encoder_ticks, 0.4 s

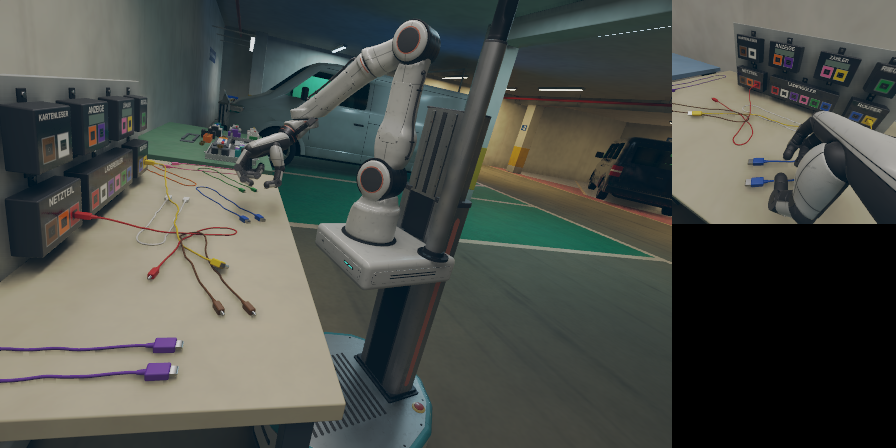R joints 65 -8 139 -104 -70 115, 360 -187 933, 11 42 -90, 99 -14 6, 14, tips 25 42 155, 25 91 157, 9 62 106, -14 57 94, -30 55 85. Torso joints 448. Base. Camera 690 812 1210, -50 -81 -31, -86 47 18
2787,1959,3631,867,1248,3360,14,25,42,155,25,91,157,9,62,106,-14,57,94,-30,55,85,448,0,0,2048

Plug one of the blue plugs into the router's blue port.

2749,2116,3524,821,1112,3353,14,25,42,155,25,91,157,9,62,106,-14,57,94,-30,55,84,448,0,0,2048
